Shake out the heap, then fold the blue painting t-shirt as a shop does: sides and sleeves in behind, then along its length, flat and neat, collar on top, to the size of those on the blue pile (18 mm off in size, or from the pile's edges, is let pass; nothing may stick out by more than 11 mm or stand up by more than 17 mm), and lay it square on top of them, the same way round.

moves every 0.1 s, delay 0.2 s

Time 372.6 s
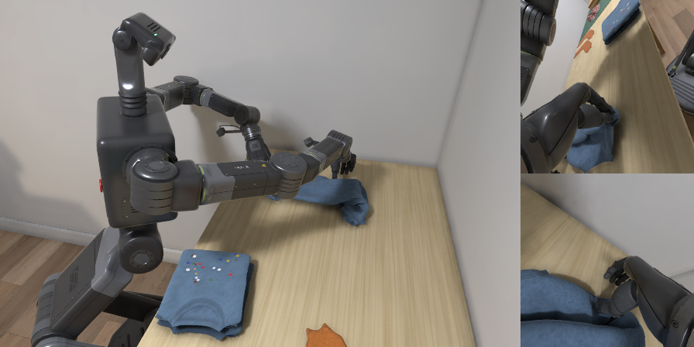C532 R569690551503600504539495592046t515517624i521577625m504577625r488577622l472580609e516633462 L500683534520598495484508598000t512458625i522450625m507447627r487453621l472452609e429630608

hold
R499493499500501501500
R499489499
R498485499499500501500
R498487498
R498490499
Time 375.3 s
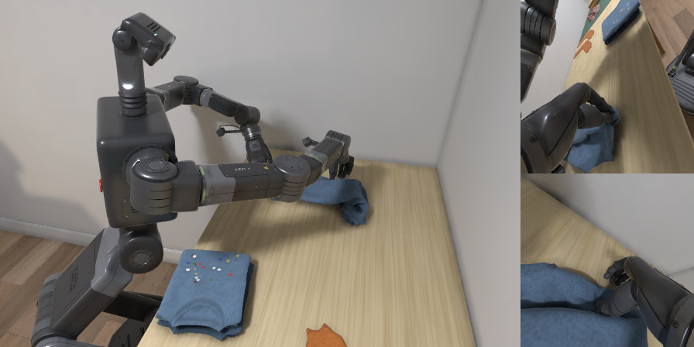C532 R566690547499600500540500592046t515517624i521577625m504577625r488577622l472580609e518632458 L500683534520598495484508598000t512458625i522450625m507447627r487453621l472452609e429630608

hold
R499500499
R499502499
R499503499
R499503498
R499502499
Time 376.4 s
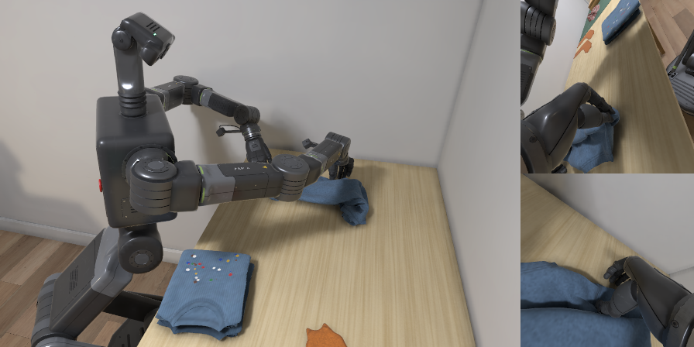C532 R566692547499600500540500592046t515516624i521577625m504577625r488577622l472580609e518633459 L500683534520598495484508598000t512458625i522450625m507447627r487453621l472452609e429630608

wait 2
R499503499t500505500i500496500m500496500r500495500l500496500
hold
Rt500505500i500496500m500496500r500495500l500496500
Rt500505500i500496500m500496500r500494500l500496500
Rt500505500i500496500m500496500r500494500l500495500
Rt500505500i500496501m500496501r500494500l500495500
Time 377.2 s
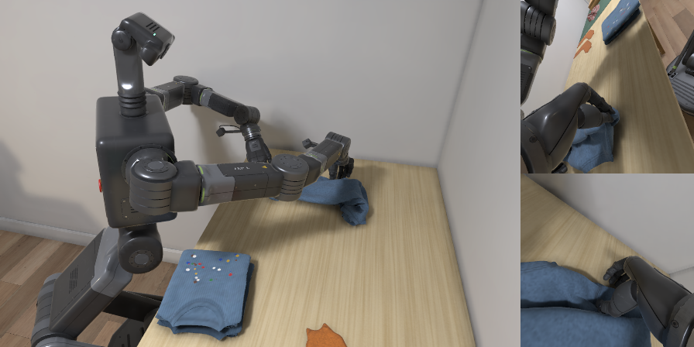C532 R566692547499600500540501592040t515518624i521573625m504573625r488572622l472576609e518633459 L500683534520598495484508598000t512458625i522450625m507447627r487453621l472452609e429630608

Rt500506500i500496501m500496501r500494500l500495500
R499502499t500506500i500495500m500495500r500494500l500495500
Rt500507500i500493500m500494500r500494500l500495500
Rt500507500i500493500m500494500r500494500l500495500
Rt500508500i500494500m500495500r500494500l500494500
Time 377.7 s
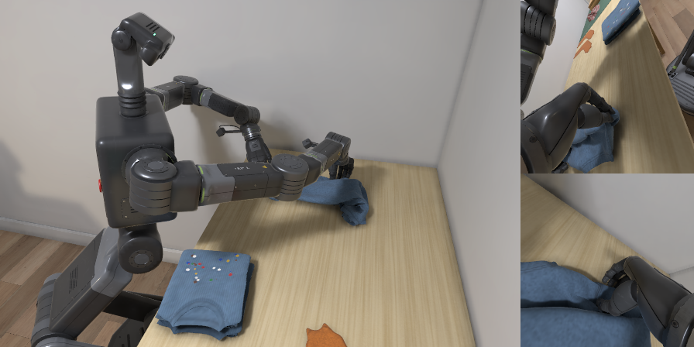C532 R566692547499600500540501592031t515520625i521567626m504567626r488563622l472568609e518632459 L500683534520598495484508598000t512458625i522450625m507447627r487453621l472452609e429630608

Rt500508499i500493499m500494499r500494500l500494500
Rt501509499i500493499m500494499r500494499l500494500
Rt501508499i500494500m500495500r500494499l500494500
Rt500507499i500496500m500496500r500495500l501494500
Rt500506500i500495500m500496500r500496500l501494500
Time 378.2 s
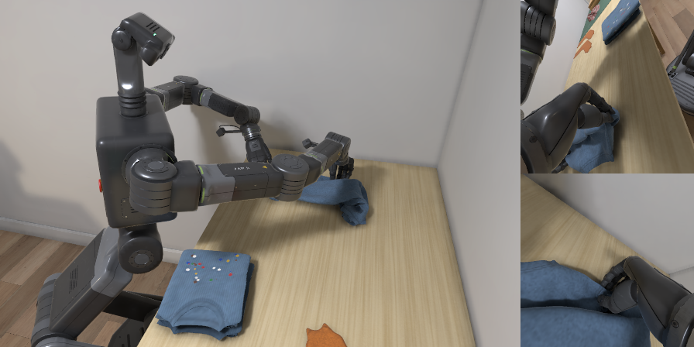C532 R566692547499600500540500592013t515528625i521556625m504557625r488553622l472559609e518632459 L500683534520598495484508598000t512458625i522450625m507447627r487453621l472452609e429630608

R499503499t500506500i500495499m500495500r500497500l500494500
Rt500506500i500495499m500495500
Rt500502500m500495500
Rt501511497i499495499m500498499
R499503499t503526490i498487494m500494496
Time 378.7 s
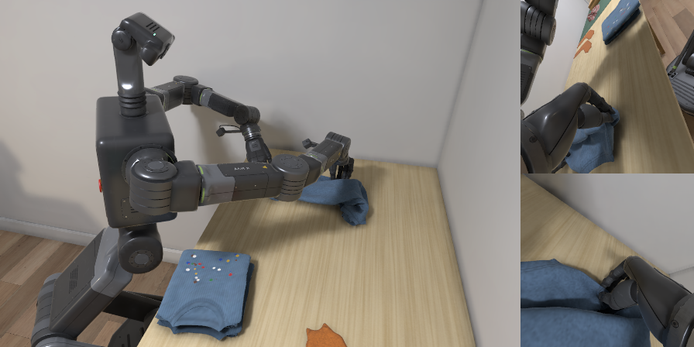C532 R566692547499600500540500592002t515534625i522550625m504551626r488547622l472550610e518633459 L500683534520598495484508598000t512458625i522450625m507447627r487453621l472452609e429630608

Rt505539482i497481491m501490494
Rt505541479i496479489m501488493
hold
Rt505541479i496478489m502487493
Rt506538480
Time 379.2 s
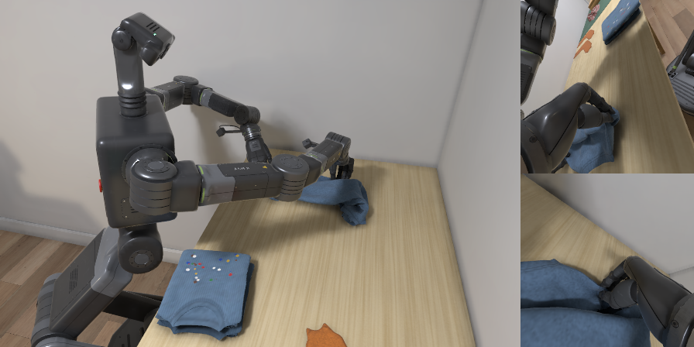C532 R566692547499600500540500592000t515535625i522549625m503551626r488547622l472549610e518633459 L500683534520598495484508598000t512458625i522450625m507447627r487453621l472452609e429630608

hold
R499503498m503490495
hold
hold
Rt506538480
hold
hold
R499504499
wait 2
R499503498
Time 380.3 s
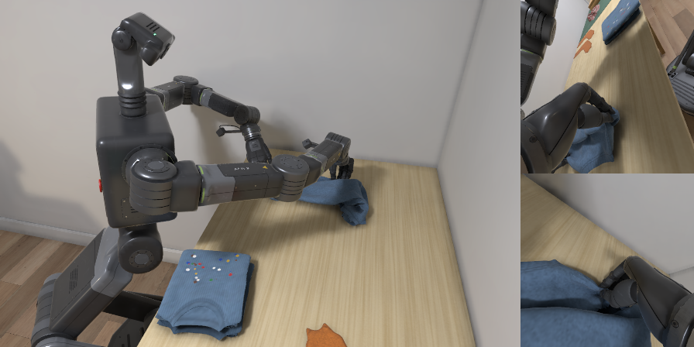C532 R566692547500600500540500592000t514538624i522550626m502548625r488547622l472549610e518633459 L500683534520598496484508598000t512458625i522450625m507447627r487453621l472452609e429630608

hold
hold
hold
R499495497501500499500 L500492498500499501500
R500486495502499499500 L501485497
R502472493504499498500 L502476495499499503500
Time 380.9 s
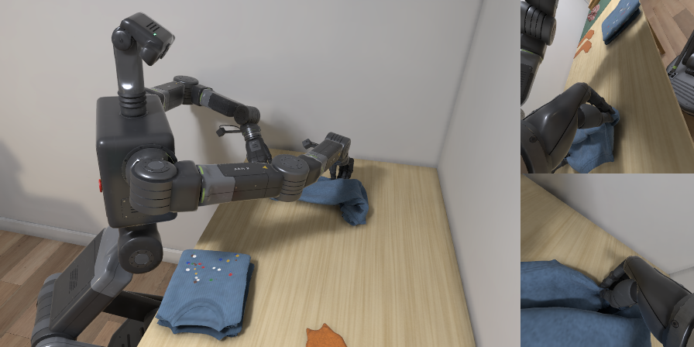C532 R566692547499600500540500592000t514538624i522550626m502548625r488547622l472549610e518633459 L500683534520598495484508598000t512458625i522450625m507447627r487453621l472452609e429630608

R502462491505499498500 L503470494498498504500
R503454489505500497500 L503464493497497505500
R503452487506500498500e511478476 L503461492497497505500
R503451486506499498500e509479475 L504460490497498506500
R504452485506499497500e507482476 L505461489497498506500
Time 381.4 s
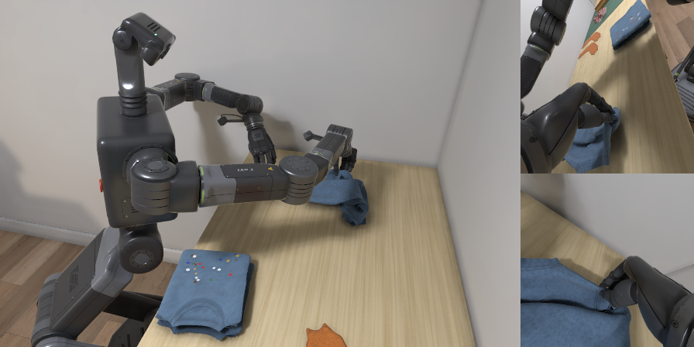C532 R568678544503600506539493592000t514538624i522550626m502548625r488547622l472549610e523627449 L501671532515599493481510598000t512458625i522450625m507447627r487453621l472452609e432626608

R504453484506499497500e505485477 L505461488497498506500
R504454483506499498500e504485478 L505461488497497505500
R504458482506499498500e503486478 L505463487497497504500
R504459482505499498500 L505464486497498502500
R505459481504499499500 L505463484498498500500
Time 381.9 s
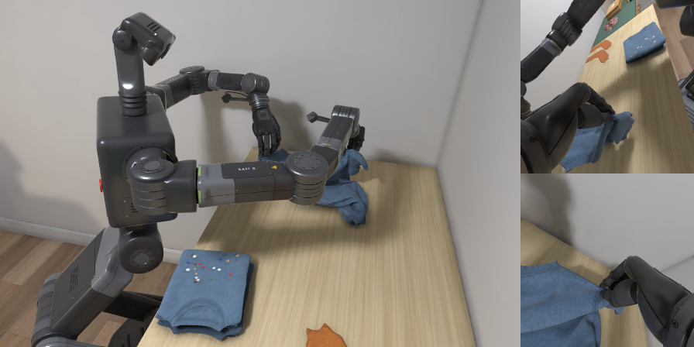C532 R570655537507598517537482591000t514538624i522550626m502548625r488547622l472549610e526618436 L503651527506599488476513596000t512458625i522450625m507447627r487453621l472452609e439619605

R505459480504499499500i496477488 L504463483498498500500e515482492
R505460478504499499500 L504464482498498499500e514482492
R505460477504499498500 L505464481498498499500e514481491
R505461476504499498500 L505464479498498499500
R505462475504499499500 L505465478498498499500
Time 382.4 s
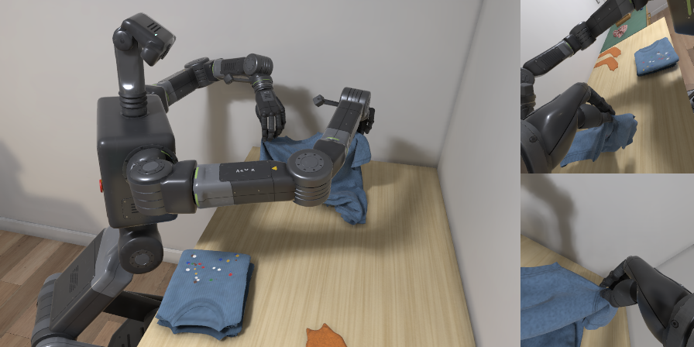C532 R573634528510596524535474590000t514539624i522551626m502548625r488547622l472549610e527611426 L506633519505599485472516595000t512457625i522450625m507447627r487453621l472452609e446611602

R505463474504500499500 L505465477498498499500
R505462474504500499500 L505465476498498499500
R505463473504499499500 L505466475498497499500
R506465471503499499500e496488485 L505466474498497499500e515476483
R506465470503499498500 L506466473498498499500e515477480
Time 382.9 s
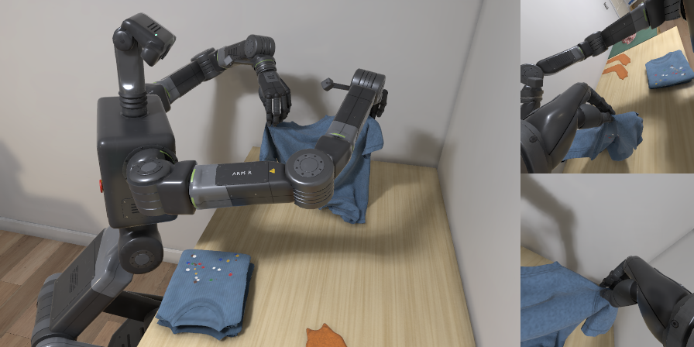C532 R576613515512594532533466588000t514539624i522551626m502548625r488547622l472549610e526605416 L509614507507598481469520593000t512458625i522450625m507447627r487453621l472452609e456600594

R506464469504499498500 L506465471497498499500e515476478
R506466469504499499500 L506467470
R506465467504499499500 L506465469498498499500
R506470466503499499500 L506469468498498499500
R506468465504499498500 L506467467497497499500
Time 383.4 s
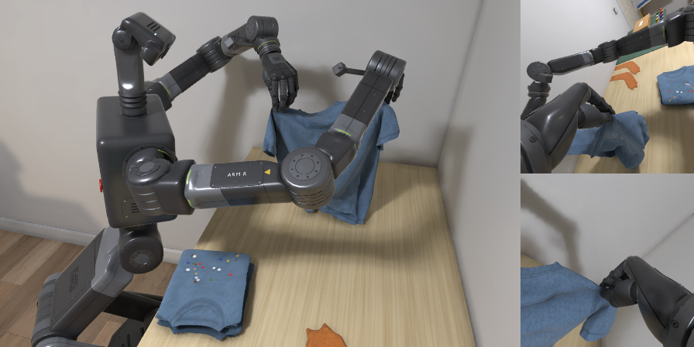C532 R580597501514591538531460586000t514539624i522551626m502548625r488547622l472549610e524600409 L513598494509597478466523591000t512458625i522450625m507446627r487453621l472452609e462589585

R506469466504500498500 L506468466497497499500
R506470465504500499500 L506469466e508477468
R506471464504499499500 L506469465498498499500
R506472462503499499500 L506469464498498499500
R506475464503499498500 L506471466498498498500
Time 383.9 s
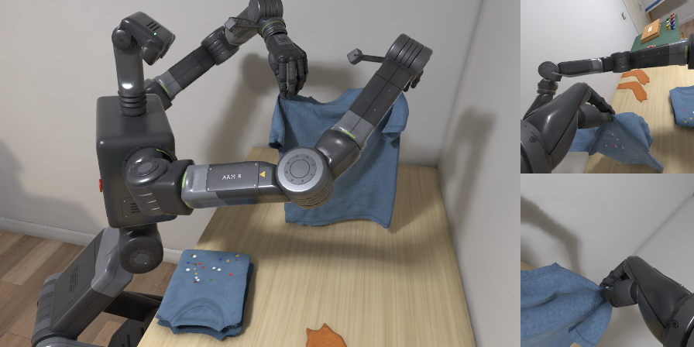C532 R584582484515588544529453583000t514539624i522551626m502548625r488547622l472549610e522597404 L517583477510596476462527589000t512458625i522450625m507446627r487453621l472452609e469578570

R505478468503499498500 L505475469498498498500
R504484475502500499500 L504480476498498499500
R502487483501500499500 L502486483
R500493492 L500492491
R498496498500500500500
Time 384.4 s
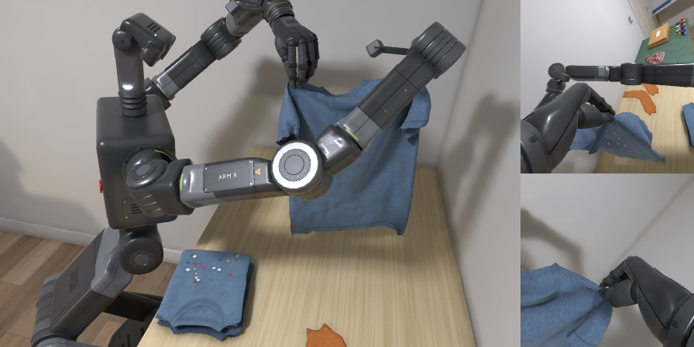C532 R588570465517585550527447581000t514539624i522551626m502548625r488547622l472549610e520591403 L521569459513596473460530587000t512458625i522450625m507446627r487453621l472452609e472569550

R498498501 L499498501
hold
hold
hold
R498499501
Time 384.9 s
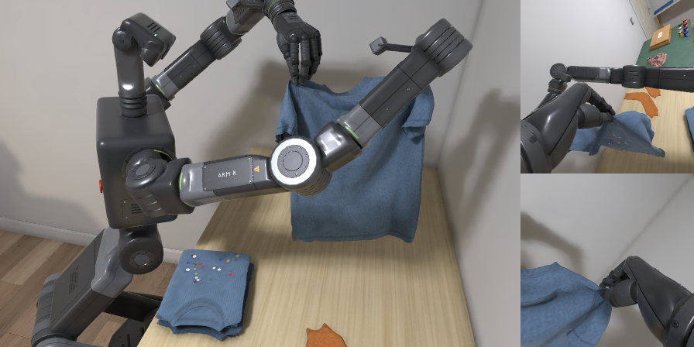C532 R588569464517585550526447581000t514539624i522551626m502548625r488547622l472549610e520590403 L521568457513595473460530587000t512458625i522450625m507446627r487453621l472452609e472569549

R497499503 L497499501
hold
hold
hold
hold
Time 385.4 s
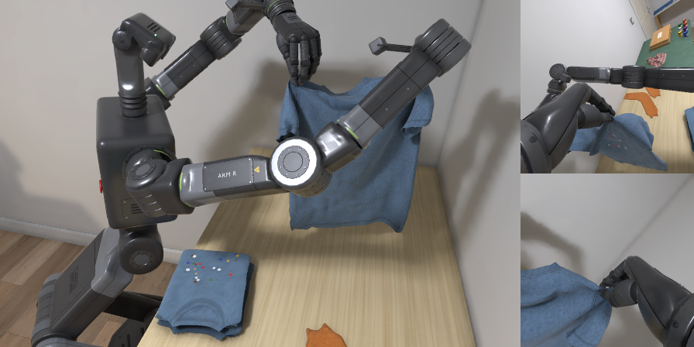C532 R588569465517585550526447581000t514539624i522551626m502548625r488547622l472549610e520590403 L521568457513595473460530587000t512458625i522450625m507446627r487453621l472452609e472569549

hold
hold
hold
hold
hold
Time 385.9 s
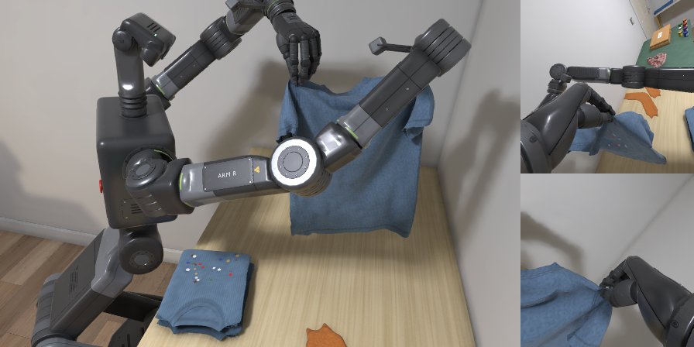C532 R588569465517585550526447581000t514539624i522551626m502548625r488547622l472549610e520590403 L521568457513595473460530587000t512458625i522450625m507446627r487453621l472452609e472569549

hold
hold
hold
hold
hold
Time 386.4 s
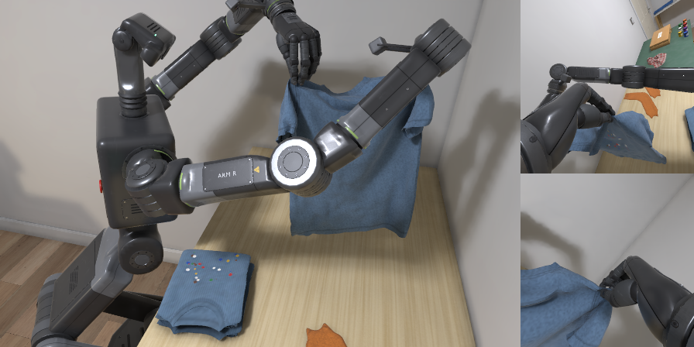C532 R588569465517585550526447581000t514539624i522551626m502548625r488547622l472549610e520590403 L521568457513595473460530587000t512458625i522450625m507446627r487453621l472452609e472569549

hold
hold
hold
hold
hold
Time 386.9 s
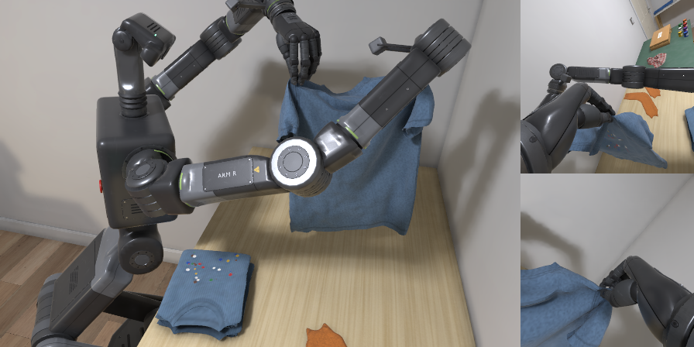C532 R588569465517585550526447581000t514539624i522551626m502548625r488547622l472549610e520590403 L521568457513595473460530587000t512458625i522450625m507446627r487453621l472452609e472569549

hold
hold
hold
hold
hold
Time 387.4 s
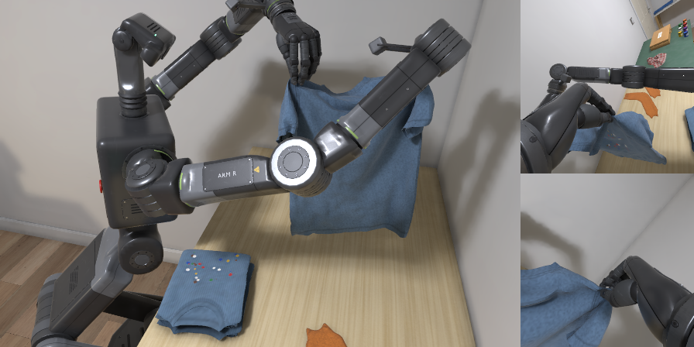C532 R588569465517585550526447581000t514539624i522551626m502548625r488547622l472549610e520590403 L521568457513595473460530587000t512458625i522450625m507446627r487453621l472452609e472569549

hold
hold
hold
hold
Re498498498
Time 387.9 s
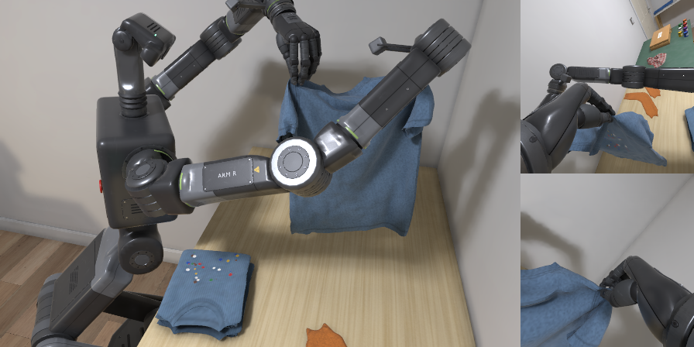C532 R588569465517585550526447581000t514539624i522551626m502548625r488547622l472549610e520590403 L521568457513595473460530587000t512458625i522450625m507446627r487453621l472452609e472569549

R498499500501498499500 L498499501499502501500
R498500499502497497500 L497500500499505502500e503502496
R498503499502495496500 L497501499500508504500
R498504498503494495500 L496501499500510505500e506503489
R497504497503492495500 L495502498500513506500e506503486
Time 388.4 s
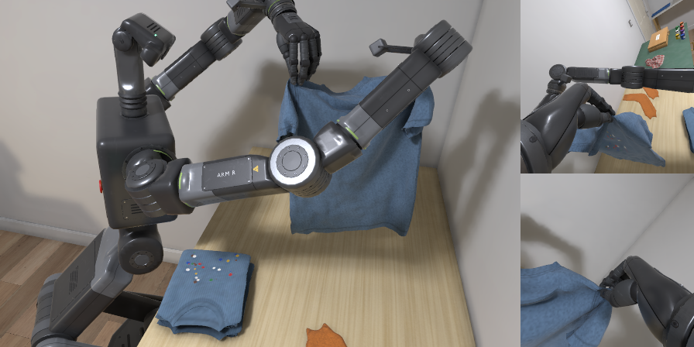C532 R588569464517584552524446581000t514539624i522551626m502548625r488547622l472549610e520590402 L521568457511595472462530588000t512458625i522450625m507446627r487453621l472452609e472569549

R497505497503491494500 L495501499499514506500e505502485
R496505498504490494500 L495502498499515507500e505502480
R497505498504491494500 L495501498499515507500e505502477
R497505498504492494500 L495501498500514506500e504501475
R497503498503493494500 L496502498500512505500e504503476
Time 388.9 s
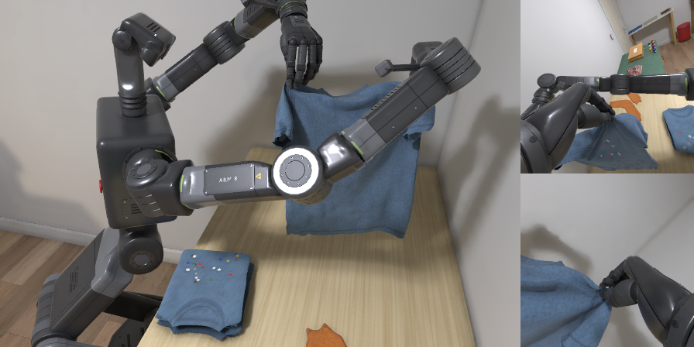C532 R587572463517579559507440579000t514539624i522551626m502548625r488547622l472549610e521594402 L519569456494596471479527594000t512458625i522451625m507446627r487453621l472452609e475571542

R497504498502494496500 L496501499500509504500
R497501500502495497500 L496501500500507503500
L497499501
hold
hold
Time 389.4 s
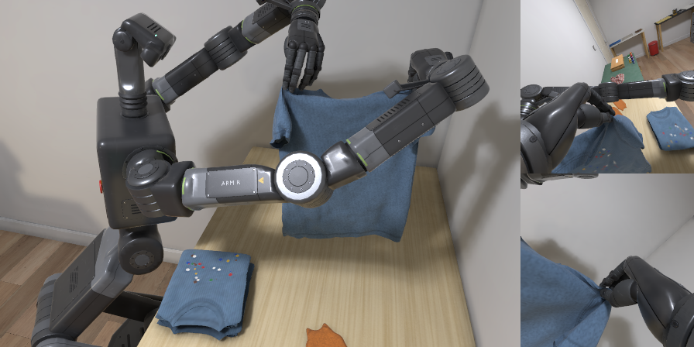C532 R587574462516574565493435576000t514539624i522551626m502548625r488547622l472549610e522597403 L517570455481594473495527596000t511457625i522451625m507446627r487453621l472452609e476572532

hold
hold
hold
hold
hold
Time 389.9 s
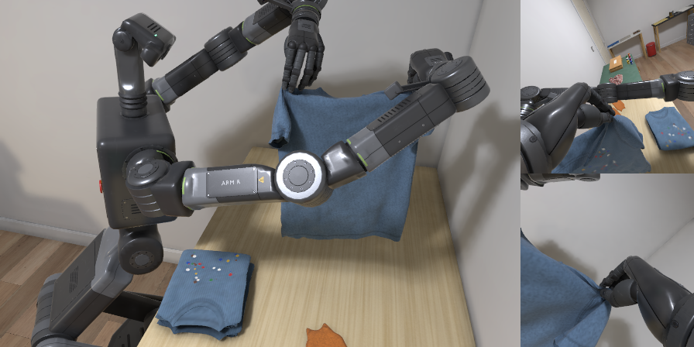C532 R587574462516574565492435576000t514539624i522551626m502548625r488547622l472549610e522597403 L517570455480594473496526596000t512457625i522451625m507446628r487453621l472452609e477572531

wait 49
R498499500 L498500500
R499503495 L499504495
R499508489499501500500 L500509489
R500515484499502500500 L501515484
R500519485499503500500 L501520484501501500500
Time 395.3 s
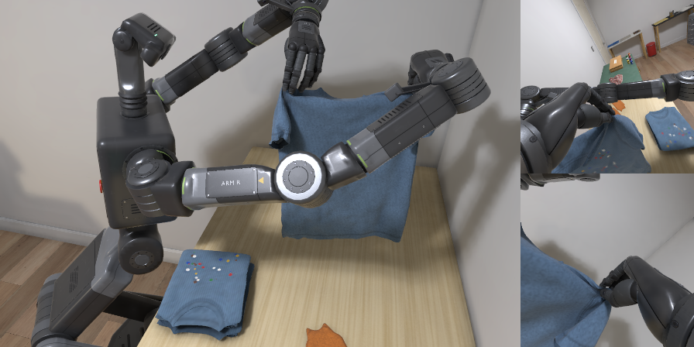C532 R587575461516574565492435576000t514539624i522551626m502548625r488547622l472549610e522597403 L517571454480594473496526596000t511457625i522451625m507446628r487453621l472452609e477572531

R499523494499503500500 L500525494501500500500e504507508
R497526506498502501500 L498528506501498499500e502505526
R496528519498502501500 L496528520501497499500e501507538
R495527528497502502500 L495528527501497499500e500511540
R495526528497502502500 L495527528501497499500e500514538
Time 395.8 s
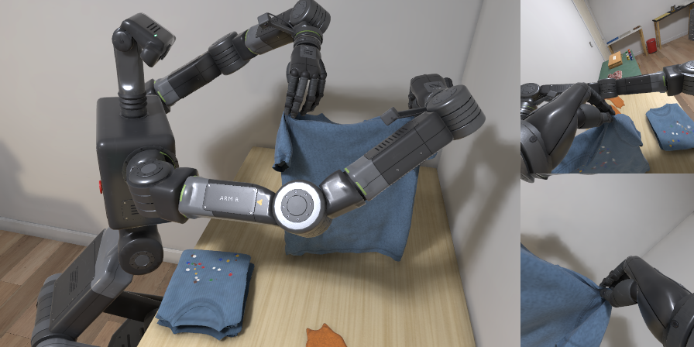C532 R587587457518576562496437578000t514539624i522551626m502548625r488547622l472549610e521606394 L518584450481595475495524597000t511457625i522451625m507446628r487453621l472451609e479576534

R495524526498502502500 L495526527502497499500e499514534
R495523526499503501500 L495524527502497499500
R495522527499503501500 L496523528502497499500
R495522529498502501500 L495523529502497498500
R495521530498502502500e502507505 L495522531502497498500
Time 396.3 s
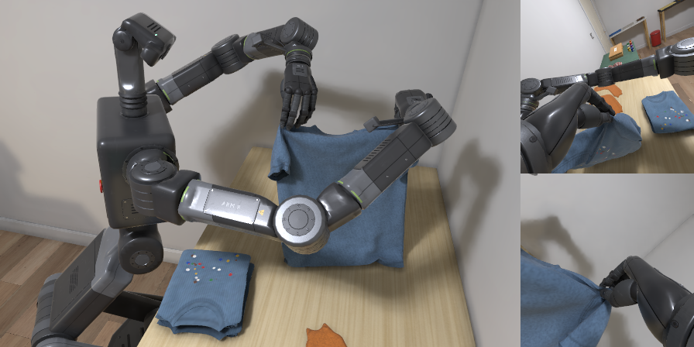C532 R586601471518579559502440580000t514539624i522551626m502548625r488547622l472549610e521615393 L516598464484596477490522597000t511457625i522451625m507446628r487453621l472451609e478582554

R495520530498502502500 L495521531502497499500
R495520529498502501500 L495521531502497499500e489509527
R495521530498502501500 L495522529503497499500e487507526
R495521529499503501500 L495523529503497499500e487509525
R495521529499503501500 L495523529502497499500e487510524
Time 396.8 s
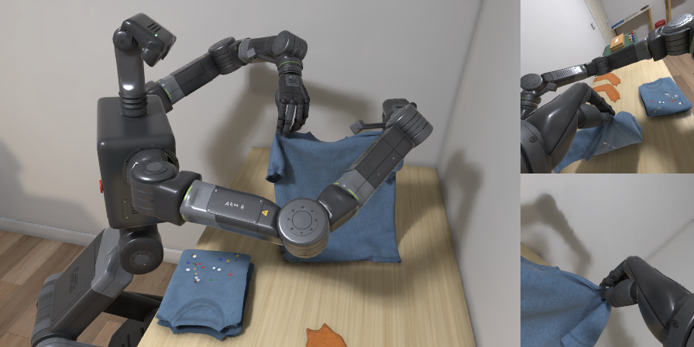C532 R584613486518582555506443582000t514539624i522551626m502548625r488547622l472549610e522620396 L515610479488597479485519597000t511457625i522451625m507446628r487453621l472452609e473587570

R496523528498502502500 L495523529502497499500
R496522529498502502500 L495522529502497499500
R495523528499502502500 L495524529502496499500
R495522527499502501500 L496524528502496499500
R495523527499502501500 L496524529503497499500
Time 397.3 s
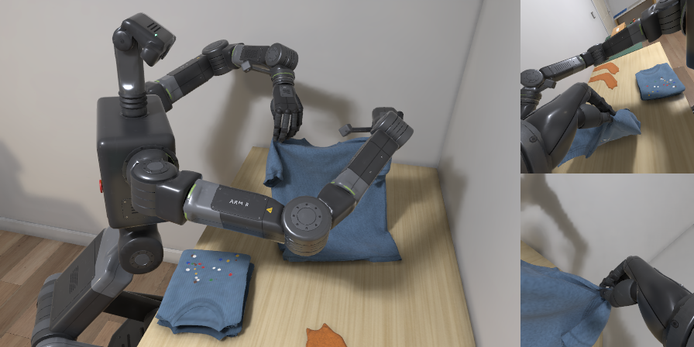C532 R582626501517584552512446583000t514539624i522551626m502548625r488547622l472549610e524624402 L513623495491598482480516597000t512457625i522451625m507446628r487453621l472451609e465594584

R495522528498502501500 L496523528503497499500e484510518
R496523528498503502500e503503517 L495523528502497499500e483508517
R496523528e503502518 L495524528502496499500
R496522527499502501500e502504519 L495523528502497499500
R495524527498502502500 L496524528503497499500
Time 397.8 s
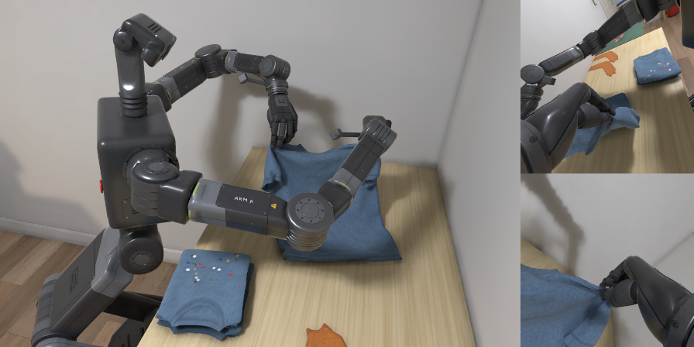C532 R581638515517586549517449584000t514539624i522551626m502548625r488547622l472549610e525627411 L511636510493599486474512596000t512457625i522451625m507446628r487453621l472452609e456599594

R496522527499503502500 L496524527502497499500
R496522527499502501500 L496524527502496499500
R496523526499502501500 L496524527502496499500
R495523527499502502500 L496524527503497499500
R496523526499502502500 L496524527503497499500
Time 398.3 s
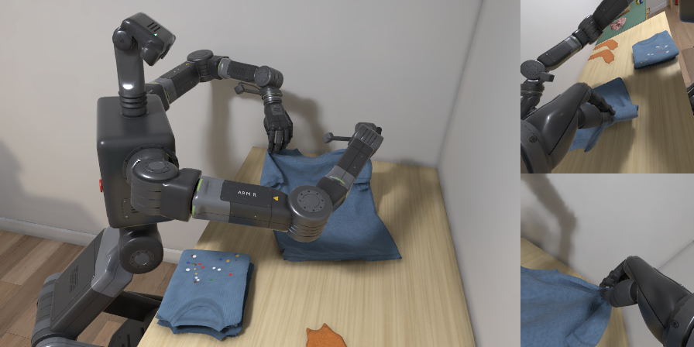C532 R579651529516587546521451585000t514539624i522551626m502548625r488547622l472549610e526631422 L510649524496599489468509594000t512457625i522450625m507446628r487453621l472451609e447606601

R496523527499502501500 L496524527503497499500e483508509
R496522526499502501500 L496524526502497499500e482507509
R496521524499502501500 L496522524502497499500
R497519521499502501500 L496520522502497500500
R497514516 L497515517502497500500
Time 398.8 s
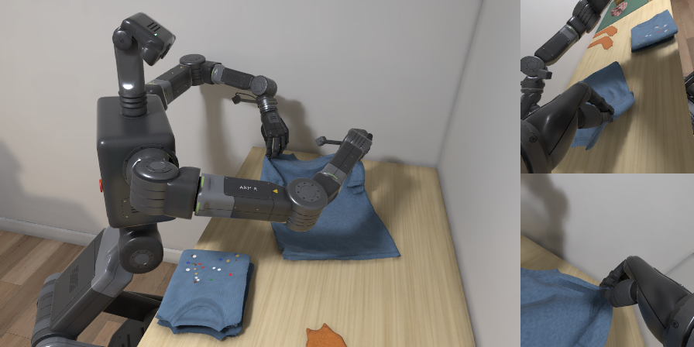C532 R577661542515589544525454585000t514539624i522551626m502548625r488547622l472549610e525634432 L508660537498600492464507593000t512457625i522450625m507446628r487453621l472452609e439610605

R498509511500501501500 L498510512
R499504505 L499505505
hold
hold
hold
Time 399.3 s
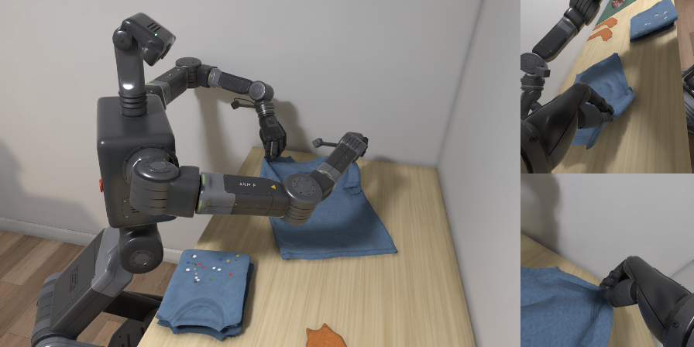C532 R577668549514589543528455585000t514539624i522551626m502548625r488547622l472549610e523636441 L507667544498600494461505592000t512457625i522450625m507446628r487453621l472452609e435613607

hold
hold
R500499497 L501498498
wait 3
R499498499
hold
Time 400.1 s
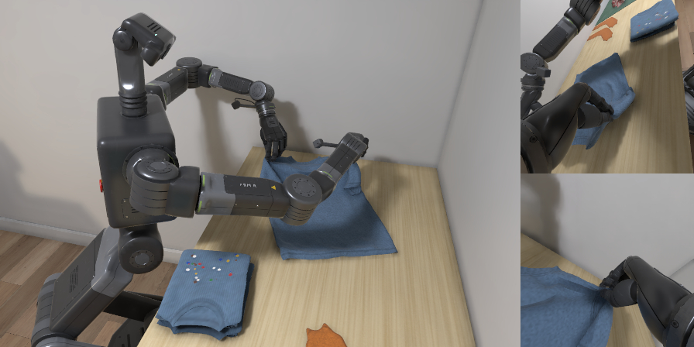C532 R577668548514589543527455585000t514539624i522551626m502548625r488547622l472549610e523636441 L508667544498600494461505592000t512457625i522450625m507446628r487453621l472452609e435613607

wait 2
R499501501 L499501501
R498504505 L498505504501499499500
R498508509499500500500 L498509508
R498510511 L498512511502499499500
R498513512 L498514513502499499500
R497515513500499500500 L497516513502499498500
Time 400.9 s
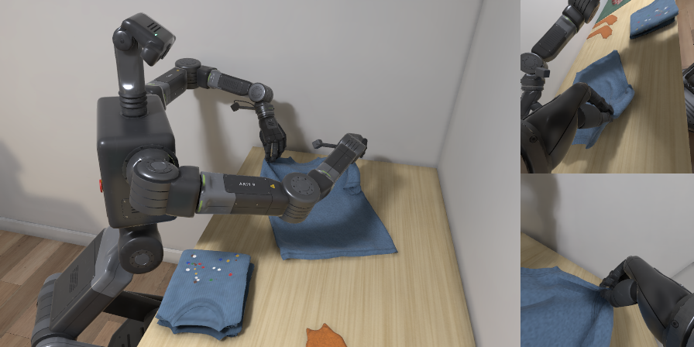C532 R577671552514590542527456585000t514539624i522551626m502548625r488547622l472549610e522638445 L508670547499600495460504592000t512457625i522450625m507446628r487453621l472451609e433615608

R497516513 L497518512502499498500
R498517512499500500500 L498518511502499499500
R498518510e491501524 L498518510502499500500e498503500
R498518509499500500500e490498525 L498519509502499500500
R499517507499500500500e489497525 L498518508
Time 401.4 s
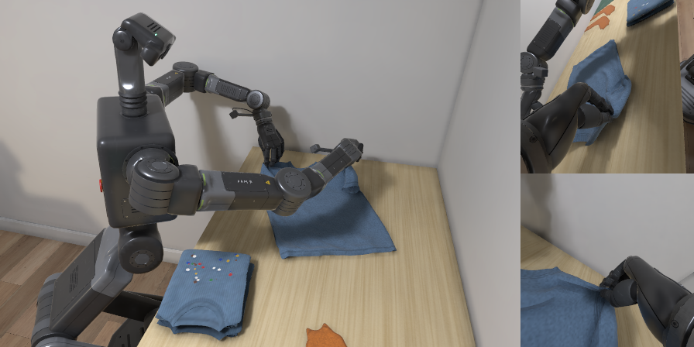C532 R576679558513590542527456586000t514539624i522551626m502548625r488547622l472549610e518640454 L507679553501600498459502591000t512457625i522450625m507446628r487453621l472451609e430618609

R498516506e488499526 L498517506501499500500
R499512504e488498523 L499512504501499500500
R498509502499500500500e489497521 L499509502
R498504500 L500504501
hold
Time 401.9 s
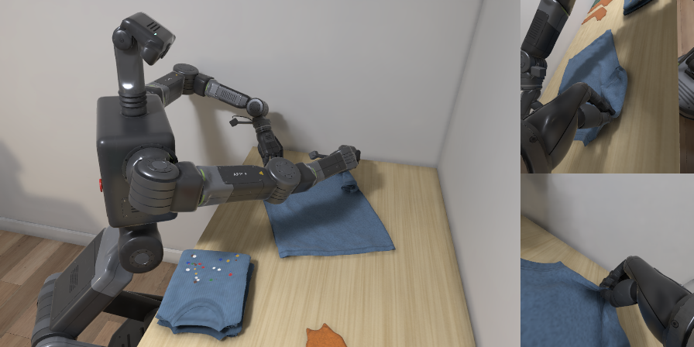C532 R576688562513591540527458587000t514539624i522551626m502548625r488547622l472549610e511639467 L506688557501600500458501591000t512457625i522450625m507446628r487453621l472452609e430620609

hold
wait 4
R498498498
hold
hold
hold
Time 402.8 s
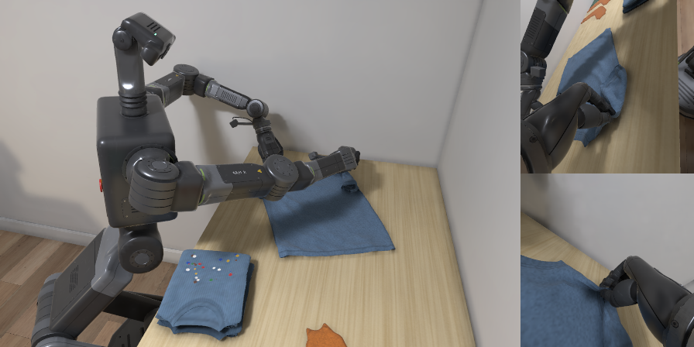C532 R575688562513591540527458587000t514539624i522551626m502548625r488547622l472549610e511639467 L506688557501600500458500591000t512457625i522450625m507446628r487453621l472451609e430620609

Lt508459478l500499500
Rt504526488i497486494m502496497r499504500l499505500 Lt507472487i498513494m497510494r500495501l499495501
Rt502504497i499505500m502510500r499514501l498514501 Lt504498497i499494500m498495498r500489501l499486501
Rt501487500i501515500m501514500r499520500l500521501 Lt504515500i500483500m498491497r500481501l500479501
Rt502484501i503516499m501516500r500516500l501515500 Lt504521500i498482500m500488498r500486500l501484500
Rt501484501i501514499m501514500r501509499l501506499 Lt502520500i498484499m499489499r501492499l501492499
Rt500494500i500505499m501507500r501504500l501503499 Lt500508500i499494500m500494500r501495499l501497499
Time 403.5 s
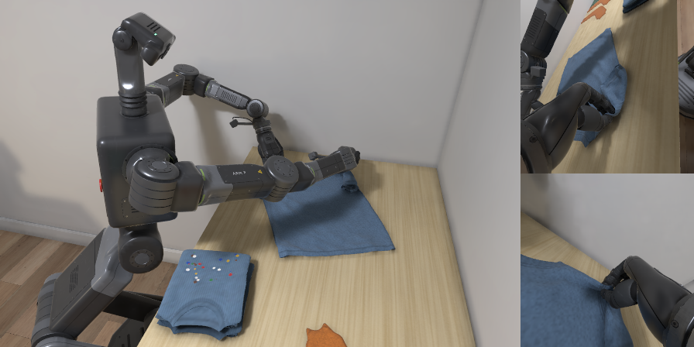C532 R575688562513591540527458587003t515539623i520557626m503557625r487560622l470563611e511639467 L506688557501600500458500591001t513459624i522444626m505441626r487442622l471438610e430620609

Rt500499500i500501500m500502500 Lt500501500r500496500
Ri500499500 Li500501500
Li500501500
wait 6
R499491498t500494500i500506500m500506500r500507500l500507500
R499483498t500492500i500508500m500508500r500509500l500509500
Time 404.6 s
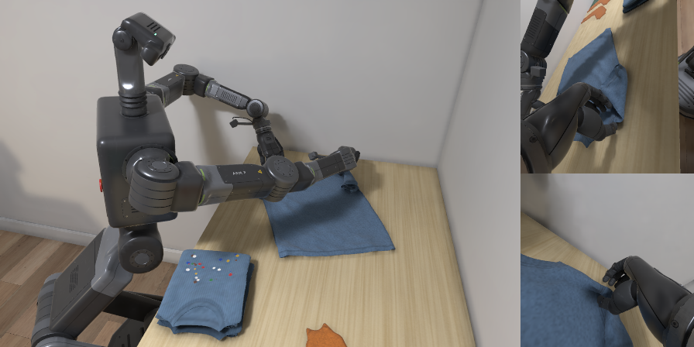C532 R575688562513591540527458587029t515525624i521569625m504569625r488569622l472571609e511639468 L506688557501600500458500591030t515476624i521431625m504431625r487430622l473429609e430620609

R498474498500501500500r500507500
R498471497500502501500
R497469493499504501500
R497471488498506501500
R495474480498507501500e520468466
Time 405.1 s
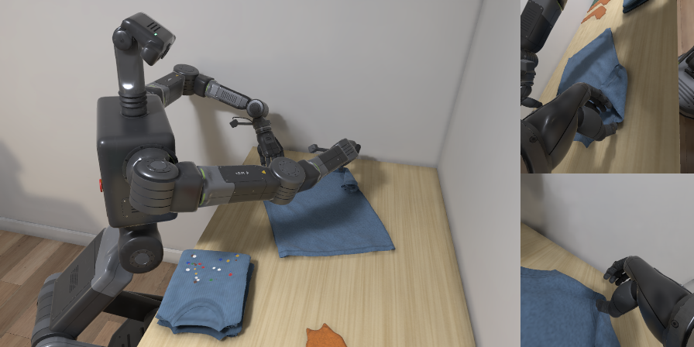C532 R575680562513591539528459587044t515517624i521577625m504577625r488578622l472580609e516637461 L506688557501600500458500591030t515476624i521431625m504431625r487430622l473429609e430620609

R495475473498508502500e518462464
R494477464498508502500
R493479460498508503500
R493482456498508503500
R494485455497509503500 L499499499
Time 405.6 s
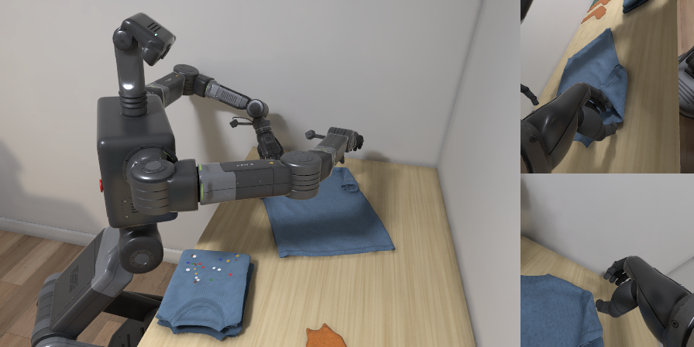C532 R574668551517593533539463584045t515517624i521577625m504577625r488578622l472580609e525620443 L506688557501600500458500591030t515476624i521431625m504431625r487430622l473429609e430620609

R495489456497509502500
R495492458497508502500e499489463
R496495460498508502500e498492467
R497497462498509503500
R498499462498509503500
